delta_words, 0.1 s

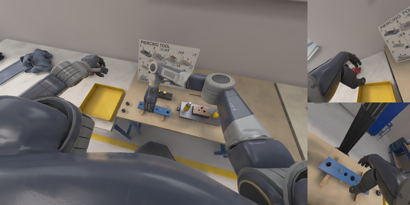R 2 600 302, 0 100 -1, -29 -1 -96, 82, tips 15 -2 124, 21 96 126, 4 96 126, -12 97 121, -28 97 106. L -286 420 425, -3 94 34, 8 34 -94, 43, tips 15 -18 124, 24 -75 126, 6 -75 126, -10 -40 66, -21 -39 59. Base. Head 14 62. Camera 693, 0 88 47, 100 0 0

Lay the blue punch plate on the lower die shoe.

R right 1 down 10 tipaway 0 open 1t500500500i500500499m500500500r500500500l500500500 L right 1 open 1t500501500m500500500r500500500l500500500 B500500500 E500499
